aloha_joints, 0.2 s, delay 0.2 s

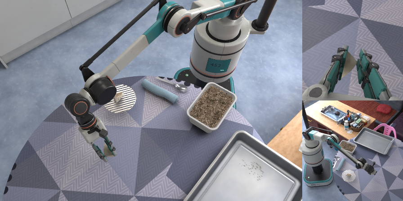R joints 44 71 104 30 88 94, 753 -513 104, 37 34 -87, 67 -74 -1, 30. Torso joints 25. Camera 1095 -291 1110, -51 -5 -86, -8 100 -2
[0.760, 1.232, 1.818, 0.523, 1.537, 1.633, 0.25, 0.025]

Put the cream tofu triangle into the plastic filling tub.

[0.735, 0.997, 2.042, 0.523, 1.510, 1.681, 0.24, 0.025]
